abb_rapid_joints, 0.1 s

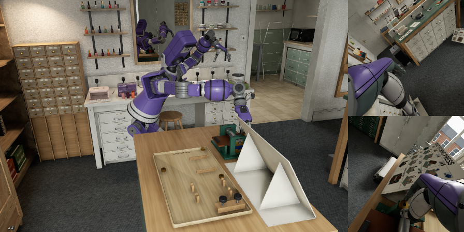R joints 134 47 -104 59 64 -83 80, 648 -465 995, 0 0 -100, 40 -92 0, 11, tips 12 29 124, 16 64 125, 6 46 62, -11 43 55. L joints 146 77 -62 112 84 -114 47, 403 380 1205, 0 0 -100, -94 -34 0, 96, tips 15 12 123, 21 -106 124, 4 -106 125, -13 -107 122. Torso joints 374. Base. Camera 679 -1718 1580, -29 88 -37, 95 30 -2
T_ROB_R: MoveAbsJ [133.6,47.0,-104.3,59.0,63.9,-83.2,79.6], vmax, fine, tool0;
T_ROB_R: g_MoveTo 10.7;
T_ROB_R: Set_thumb [11.7,29.2,124.0];
T_ROB_R: Set_index [16.0,64.2,125.5];
T_ROB_R: Set_middle [6.4,45.5,62.4];
T_ROB_R: Set_ring [-10.7,43.0,55.5];
T_ROB_L: MoveAbsJ [145.8,77.5,-62.1,112.1,84.4,-114.1,47.2], vmax, fine, tool0;
T_ROB_L: g_MoveTo 96.0;
T_ROB_L: Set_thumb [15.1,12.0,123.1];
T_ROB_L: Set_index [21.1,-105.7,124.2];
T_ROB_L: Set_middle [4.0,-106.2,125.3];
T_ROB_L: Set_ring [-12.5,-106.9,121.6];
Set_torso [373.9];
Set_base [0.0,0.0,0.0];

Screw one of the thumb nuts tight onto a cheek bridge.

T_ROB_R: MoveAbsJ [133.7,46.9,-104.3,58.8,64.0,-83.4,79.6], vmax, fine, tool0;
T_ROB_R: g_MoveTo 12.5;
T_ROB_R: Set_thumb [12.8,27.8,124.0];
T_ROB_R: Set_index [15.9,66.2,125.5];
T_ROB_R: Set_middle [6.4,45.6,62.4];
T_ROB_R: Set_ring [-10.7,43.0,55.4];
Set_base [-0.1,0.1,0.0];
